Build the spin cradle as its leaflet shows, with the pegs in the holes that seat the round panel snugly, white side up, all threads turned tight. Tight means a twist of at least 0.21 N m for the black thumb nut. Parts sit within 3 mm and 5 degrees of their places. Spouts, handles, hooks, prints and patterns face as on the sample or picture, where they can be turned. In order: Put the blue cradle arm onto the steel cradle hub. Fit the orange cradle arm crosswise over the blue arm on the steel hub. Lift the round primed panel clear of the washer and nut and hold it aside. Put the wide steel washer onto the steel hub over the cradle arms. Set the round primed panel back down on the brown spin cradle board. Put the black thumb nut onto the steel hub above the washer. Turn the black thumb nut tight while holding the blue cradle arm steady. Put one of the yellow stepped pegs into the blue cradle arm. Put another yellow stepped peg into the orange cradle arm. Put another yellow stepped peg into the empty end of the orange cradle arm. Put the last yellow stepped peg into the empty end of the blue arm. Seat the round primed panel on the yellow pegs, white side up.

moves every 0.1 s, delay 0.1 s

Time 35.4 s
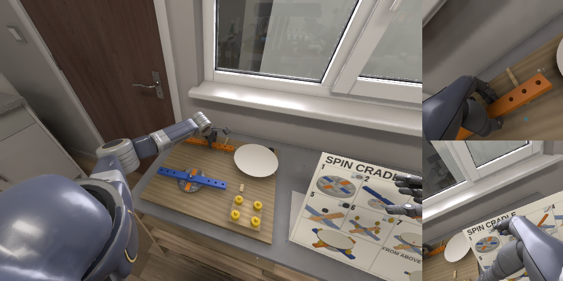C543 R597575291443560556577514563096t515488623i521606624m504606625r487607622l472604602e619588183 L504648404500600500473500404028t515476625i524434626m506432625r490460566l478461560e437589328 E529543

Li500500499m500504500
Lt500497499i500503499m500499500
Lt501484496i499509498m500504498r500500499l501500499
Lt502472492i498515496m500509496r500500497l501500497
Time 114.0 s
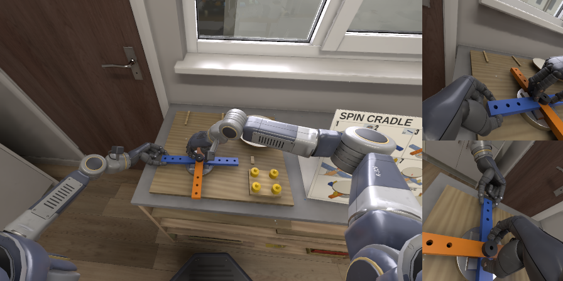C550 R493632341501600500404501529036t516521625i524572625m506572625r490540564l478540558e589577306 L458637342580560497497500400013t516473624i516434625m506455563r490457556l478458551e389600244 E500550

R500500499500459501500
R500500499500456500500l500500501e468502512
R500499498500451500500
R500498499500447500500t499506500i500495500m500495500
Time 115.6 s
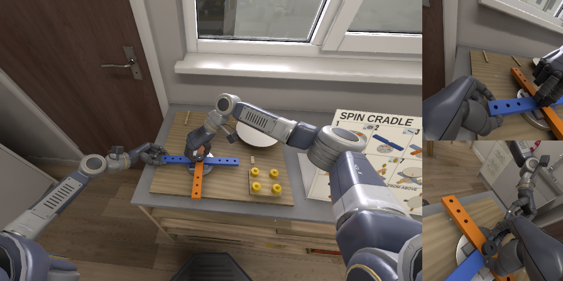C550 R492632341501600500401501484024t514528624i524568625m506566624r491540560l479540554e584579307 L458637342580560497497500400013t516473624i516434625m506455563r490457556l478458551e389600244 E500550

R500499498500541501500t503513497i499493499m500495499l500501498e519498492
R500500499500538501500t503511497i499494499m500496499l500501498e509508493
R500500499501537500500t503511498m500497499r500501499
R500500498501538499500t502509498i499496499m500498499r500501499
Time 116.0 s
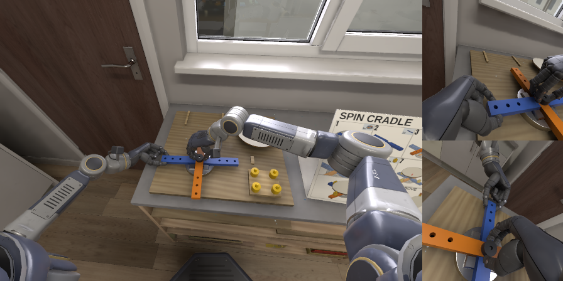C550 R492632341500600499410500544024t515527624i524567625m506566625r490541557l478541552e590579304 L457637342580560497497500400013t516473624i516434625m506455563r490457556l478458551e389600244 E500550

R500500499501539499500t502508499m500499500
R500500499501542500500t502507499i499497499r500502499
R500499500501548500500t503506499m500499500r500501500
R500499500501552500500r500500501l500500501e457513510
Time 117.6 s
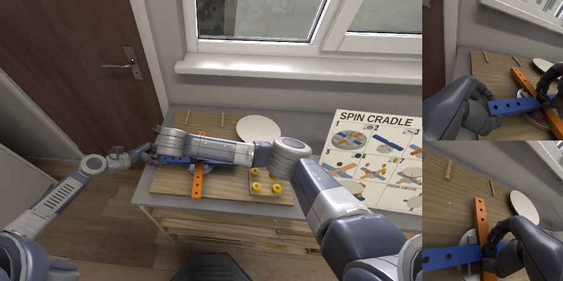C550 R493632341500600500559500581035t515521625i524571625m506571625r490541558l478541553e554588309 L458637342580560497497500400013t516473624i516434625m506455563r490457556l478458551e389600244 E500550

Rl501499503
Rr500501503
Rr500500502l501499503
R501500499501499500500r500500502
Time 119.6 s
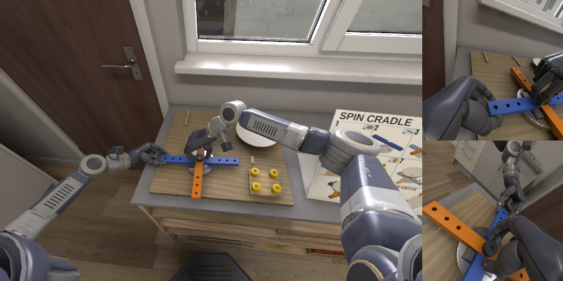C550 R492632341500600500401500488036t515521625i524572625m506572625r490540566l479539560e584579307 L458637342580560497497500400013t516473624i516434625m506455563r490457556l478458551e389600244 E500550

R500499498501447500500t500506499i500495500m500496500
R501499499501447500500t500506500
R501499499500447500500t500504500i500495500m500496500e434482508
R501499499500447500500t500501500i500500499m500501500
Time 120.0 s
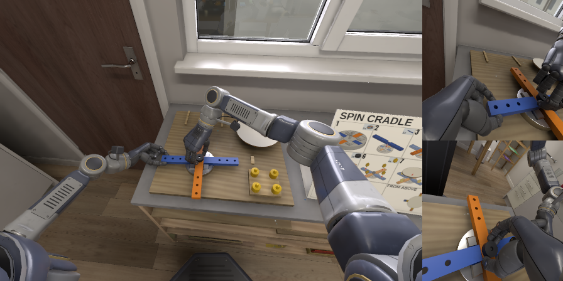C550 R492632341500600500438500422029t515525624i524569625m506569625r490540566l479539560e562576313 L458637342580560497497500400013t516473624i516434625m506455563r490457556l478458551e389600244 E500550

R501498499500474500500t501509498i499497499m500497499r500500498l500501498
R502499499501518499500t501517495i499493498m500494497r500500497l501500497
R504501499501545499500t501520494i499492498m500492497l501500497e556513500
R504500499500553500500t502520494i499489498m500492498r500500497l501500497e563514494
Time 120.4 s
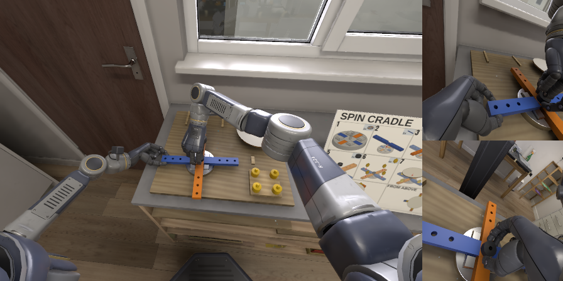C550 R493632341500600500464500407025t515527624i523568625m506566624r490540565l479539558e552574314 L458637342580560497497500400013t516473624i516434625m506455563r490457556l478458551e390600244 E500550

R502500498500554500500t504519495r500500497e559514489
R501500499501554500500t505518495l500500498
R501500499501551500500t505518495i498490497r500500497l500500498e546505485
R501500499501547500500t504515496i498493498m500495498l500500498
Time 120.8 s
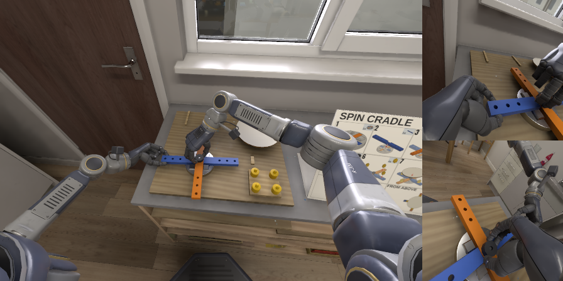C550 R492632341501600500405501470024t514527624i524567625m506566624r491540561l479539555e582579308 L458637342580560497497500400013t516473624i516434625m506455563r490457556l478458551e389600244 E500550

R501500498500544500500t503512497i499494498m500496498r500500497l500501498
R501500498500541501500t502509498i499495499m500498499l500501498e517505490
R501500498501539500500t502508498r499501498e509510492
R501500498501539499500t502509498l500501499
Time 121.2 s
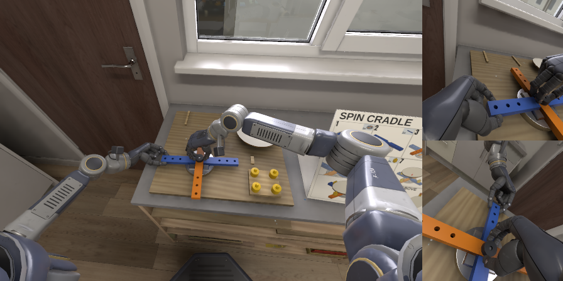C550 R492633341500600499406500534025t515527624i524567625m506566624r491540558l479540552e590580304 L458637342580560497497500400013t516473624i516434625m506455563r490457556l478458551e389600244 E500550

R500501499501539499500l500501499
R500500499501539500500t502510497i499493498m500496499r500501499
R500500499501543500500
R500500500501549500500e465513509
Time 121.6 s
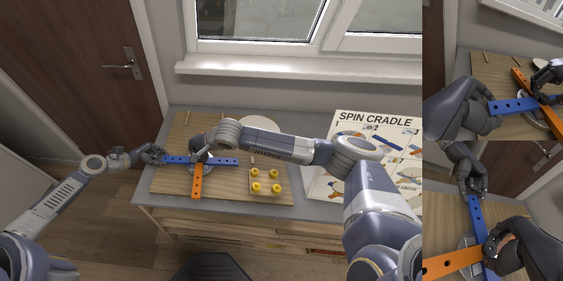C550 R493632341500600499435500576025t515527624i524567625m506566624r490541557l478541551e587583304 L458637342580560497497500400013t516473624i516434625m506455563r490457556l478458551e389600244 E500550

R500500500501553499500t503513497r500502499
R500500500501554499500t503516496i499493498m500496498r500501500e448508510
R500499500501554499500t501508498i500497499m500498499
R500499500500554499500t500499500i500501500m500501500r500499500e445506503
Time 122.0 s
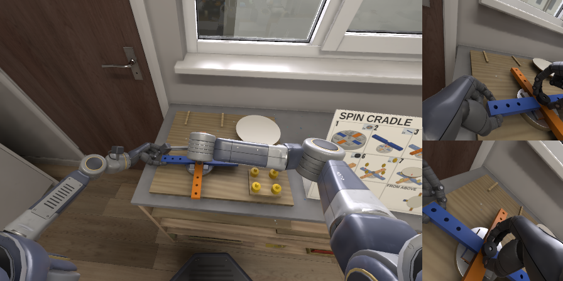C550 R492633341499600500507500600025t515526624i524566625m506565624r490542556l478541551e570588308 L457637342580560497497500400013t516473624i516434625m506455563r490457556l478458551e389600244 E500550

R500499499500540499500t500498500i500502500m500502500r500499500
R501499499501517499500t501497500i500503500m500503500
Ri500503500m500503500
Rm500502500
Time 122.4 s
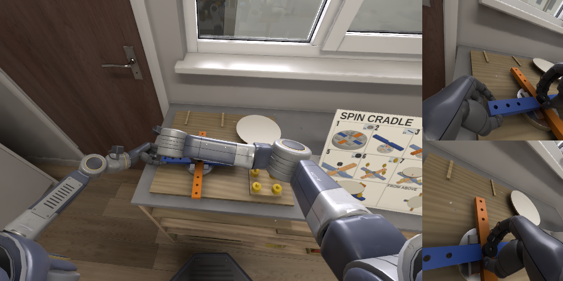C550 R493632341500600500559500581029t514524624i524568625m506567624r490541556l478541551e554590308 L458637342580560497497500400013t516473624i516434625m506455563r490457556l478458551e390600244 E500550

Rm500502500r500500501l500500501
Ri500501500m500502500r500500503l500500503
R500499499500495500500i500501501m500502501r500499504l500499503
R501499499500476500500i500502501m500502501r500499507l501498505
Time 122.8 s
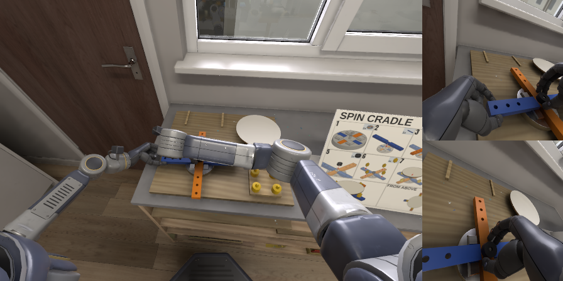C550 R493632341500600500558500582033t515522624i524571625m506570624r490541558l478541553e554590309 L458637342580560497497500400013t516473624i516434625m506455563r490457556l478458551e389600244 E500550

R501500500500456500500l500499503e543495500
R502500499500448500500t500499501r500500504l500500503e552491498
R502499498500447500500r500500502l500500502
R501499498499446500500r500500502e549489491
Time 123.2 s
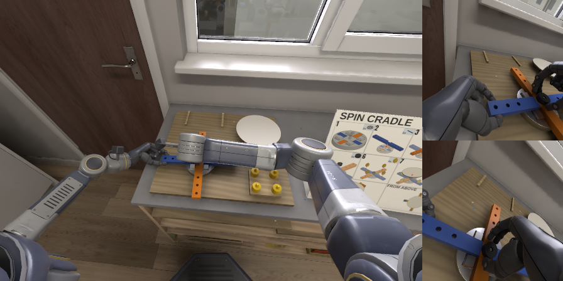C550 R492632341501600500497500600035t515522624i524572626m506572625r490540565l478540557e575587307 L458637342580560497497500400013t516473624i516434625m506455563r490457556l478458551e389600244 E500550

R500499499499447500500l500500501
R501499499500453501500l500500501e532480494
R501499499500458501500
R500499498499460501500i500497499l501499501
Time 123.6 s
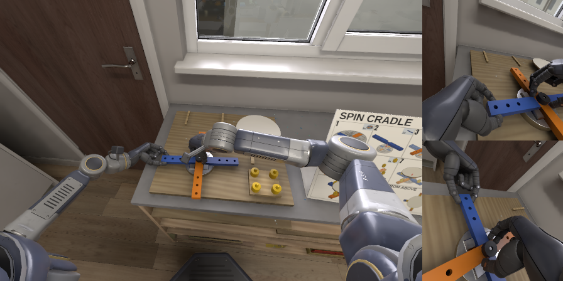C550 R493633341502600500430501571037t515521625i523575626m506572625r490540566l478540559e589579305 L457637342580560497497500400013t516473624i516434625m506455563r490457556l478458551e389600244 E500550

R499499496499462501500
R498499495499462502500i502494499
R497499493499460501500i503493499
R498499494499459501500e481506507
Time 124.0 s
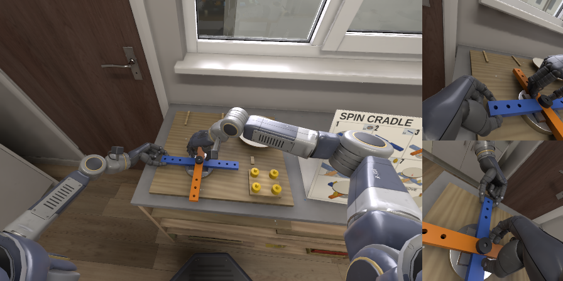C550 R493633342501600501405501530037t515521625i521575625m506572625r490540566l479539559e589578304 L458637342580560497496500400014t515473624i517434625m506455563r490457556l478458551e389600243 E500550

R499499499499458501500i501500500e474503510
R500500500499454500500
R501500499500449500500t500505499i500501500m500497500 Lt505480494
R502499499500446500500t500507499m500495500e445487515
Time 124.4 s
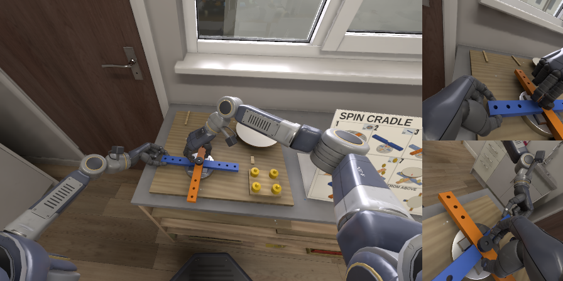C550 R492633341501600500406500466036t515521625i524573625m506572625r490540566l479539559e578580309 L458637342580560497496500400013t515473624i517434625m506455563r490457556l478458551e389600244 E500550

R502500498500446500500i499500500
R503500499501446500500t500504500i500499500m500495500
R504500500501451500500t500499500i500499500m500499500
R505500501500488499500t500505499i500495500m500496499r500500499l500500499e481492500
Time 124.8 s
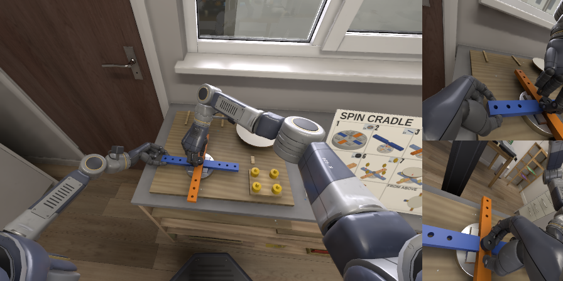C550 R492632341499600500461500408031t515528624i524578626m506569626r490540566l479539559e553574314 L458637342580560497496500400013t515473624i517434625m506455563r490457556l478458551e389600244 E500550

R506500501500529498500t501512497i499491499m500492497r500500497l500500498e535504501
R506501501501549499500t502519494i499488498m500489496l501500497e561514498
R505500501501555500500i499490498r500500497e565517492
R503500500501556500500t501514495i499489498m500489496r500500497l501501497e561515487
